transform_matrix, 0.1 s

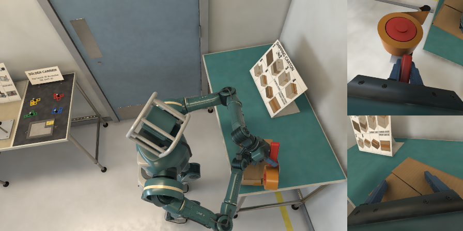R 529 105 120, 58 65 -49, 74 -67 1, 99. L 538 -68 372, 74 -31 -59, 9 92 -37, 22. Base. Camera 246 -497 1468, -13 51 -85, 99 8 -11
right matrix: 0.322 0.745 0.585 0.529 0.368 -0.667 0.647 0.105 0.872 0.007 -0.489 0.120; gripper: 0.099
left matrix: -0.663 0.093 0.743 0.538 -0.219 0.924 -0.312 -0.068 -0.716 -0.370 -0.593 0.372; gripper: 0.022
base: 0.000 0.000 0.000

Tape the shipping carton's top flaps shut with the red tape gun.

right matrix: 0.337 0.743 0.579 0.530 0.380 -0.670 0.638 0.104 0.862 0.005 -0.508 0.113
left matrix: -0.683 0.042 0.729 0.534 -0.066 0.991 -0.119 -0.117 -0.728 -0.130 -0.674 0.331; gripper: 0.001
